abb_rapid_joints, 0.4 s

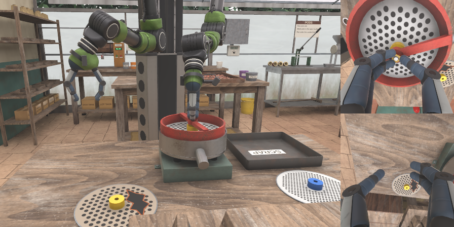R joints 59 -19 121 -29 -75 -133, 196 -513 1032, 0 0 -100, 27 96 0, 50, tips 0 -34 146, 12 33 147, -12 33 147. L joints -55 20 69 -9 -54 -165, 406 -231 969, -5 5 -100, 72 -69 -8, 7, tips 0 13 145, 12 -11 145, -12 -11 146. Torso joints 843. Base. Camera 1016 -774 1189, -78 57 -26, 59 81 0
T_ROB_R: MoveAbsJ [58.9,-18.5,121.3,-29.1,-74.6,-132.5], vmax, fine, tool0;
T_ROB_R: g_MoveTo 49.7;
T_ROB_R: Set_thumb [0.0,-33.9,145.7];
T_ROB_R: Set_index [11.5,33.1,146.9];
T_ROB_R: Set_middle [-11.5,32.7,146.9];
T_ROB_L: MoveAbsJ [-55.5,19.6,68.7,-8.9,-53.6,-165.0], vmax, fine, tool0;
T_ROB_L: g_MoveTo 6.8;
T_ROB_L: Set_thumb [0.0,13.1,144.6];
T_ROB_L: Set_index [11.5,-11.1,145.3];
T_ROB_L: Set_middle [-11.5,-10.6,146.2];
Set_torso [843.0];
Set_base [0.0,0.0,0.0];

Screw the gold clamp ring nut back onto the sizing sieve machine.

T_ROB_R: MoveAbsJ [59.0,-18.6,121.3,-29.1,-74.6,-132.6], vmax, fine, tool0;
T_ROB_R: Set_thumb [0.0,-33.8,145.9];
T_ROB_R: Set_index [11.5,33.2,146.8];
T_ROB_R: Set_middle [-11.5,32.8,146.8];
T_ROB_L: MoveAbsJ [-58.0,21.8,65.7,-27.1,-63.1,-128.9], vmax, fine, tool0;
T_ROB_L: g_MoveTo 15.3;
T_ROB_L: Set_thumb [0.0,18.0,145.0];
T_ROB_L: Set_index [11.5,-16.0,145.2];
T_ROB_L: Set_middle [-11.5,-15.0,146.5];
Set_base [0.1,0.1,0.0];
